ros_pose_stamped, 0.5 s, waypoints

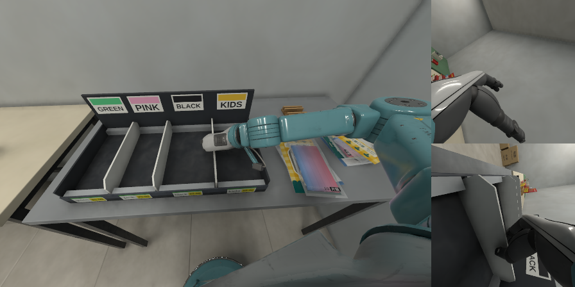R 488 -134 73, 61 -13 -78, 25 97 3, 0, tips 14 38 123, 19 52 125, 5 53 125. L 207 299 660, 83 -50 24, -44 -86 -24, 96, tips 15 12 123, 21 -106 124, 4 -106 125. Base. Head -20 48. Camera 166 -27 460, 63 -23 -74, -34 -94 0
right_pose: {position: {x: 0.4879, y: -0.1344, z: 0.0731}, orientation: {x: 0.124, y: 0.936, z: -0.028, w: 0.328}}
right_gripper: {position: 0.0000}
right_thumb: {thumb_x: 0.0138, thumb_y: 0.0376, thumb_z: 0.1233}
right_index: {index_x: 0.0187, index_y: 0.0518, index_z: 0.1250}
right_middle: {middle_x: 0.0047, middle_y: 0.0528, middle_z: 0.1246}
left_pose: {position: {x: 0.2066, y: 0.2987, z: 0.6599}, orientation: {x: 0.568, y: -0.236, z: 0.781, w: 0.113}}
left_gripper: {position: 0.0960}
left_thumb: {thumb_x: 0.0152, thumb_y: 0.0119, thumb_z: 0.1231}
left_index: {index_x: 0.0212, index_y: -0.1056, index_z: 0.1243}
left_middle: {middle_x: 0.0041, middle_y: -0.1062, middle_z: 0.1253}
base: {forward: 0.0000, left: 0.0000, turn_left: 0.000}
head: {pan: -0.349, tilt: 0.838}

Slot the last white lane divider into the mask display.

right_pose: {position: {x: 0.4898, y: -0.1355, z: 0.0687}, orientation: {x: 0.125, y: 0.936, z: -0.029, w: 0.328}}
right_thumb: {thumb_x: 0.0137, thumb_y: 0.0370, thumb_z: 0.1233}
right_index: {index_x: 0.0188, index_y: 0.0518, index_z: 0.1251}
left_pose: {position: {x: 0.2069, y: 0.2987, z: 0.6599}, orientation: {x: 0.568, y: -0.236, z: 0.780, w: 0.113}}
base: {forward: 0.0000, left: -0.0001, turn_left: 0.000}
head: {pan: -0.347, tilt: 0.839}
